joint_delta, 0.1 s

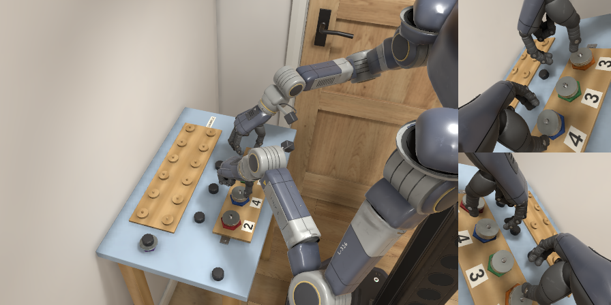R joints 58 47 -94 107 37 -63 17, 458 -109 92, 0 0 -100, 85 53 0, 36, tips 15 21 124, 24 72 125, 7 72 125, -10 40 66, -22 39 60. L joints 42 35 -87 103 23 -67 21, 448 25 72, 0 0 -100, -84 55 0, 52, tips 15 -13 124, 24 -80 125, 6 -80 125, -10 -40 65, -21 -39 58. Torso joints 647. Base. Camera 257 710 935, 21 -67 -72, -95 -30 0

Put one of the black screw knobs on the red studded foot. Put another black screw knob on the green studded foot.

R448512535451515512495500t500499500i500500500m500500500r500500500l501500499 L500542532502551484486500t500501500i500501500m500500500r500500501l500500501 T499 B500500500
